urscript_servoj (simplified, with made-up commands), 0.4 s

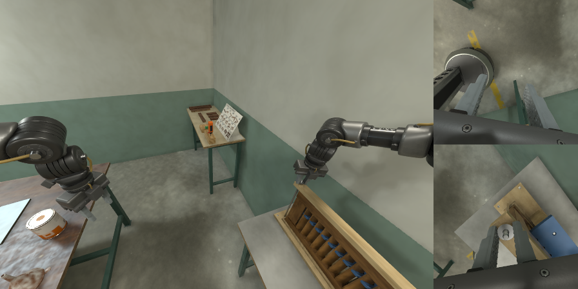R joints 108 52 -123 94 -66 3 146, 552 -449 318, 13 -4 -99, -27 -96 0, 22. L joints 119 49 -121 118 -74 12 -133, 459 351 384, 0 0 -100, 94 -33 0, 54. Torso joints 942. Base. Camera 138 -10 836, 82 -9 -56, -11 -99 0
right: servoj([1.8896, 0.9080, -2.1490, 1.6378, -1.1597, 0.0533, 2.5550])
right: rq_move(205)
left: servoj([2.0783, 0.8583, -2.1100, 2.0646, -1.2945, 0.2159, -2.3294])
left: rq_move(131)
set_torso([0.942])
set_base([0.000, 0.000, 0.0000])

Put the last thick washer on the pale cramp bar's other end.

right: servoj([1.8860, 0.9027, -2.1495, 1.6289, -1.1621, 0.0610, 2.5518])
right: rq_move(112)
set_base([0.000, 0.000, 0.0003])
